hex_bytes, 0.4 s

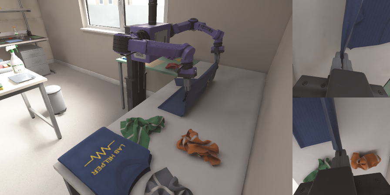R 244 432 847, 15 98 -10, 80 -18 -57, 4. L 607 432 1358, 14 98 -10, -80 18 57, 8. Base. Camera 1416, 0 50 86, 100 0 0

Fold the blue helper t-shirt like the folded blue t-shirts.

80893D9DA7F17FF7FEFCD7FE6C09E480C7FD804E9C800800800
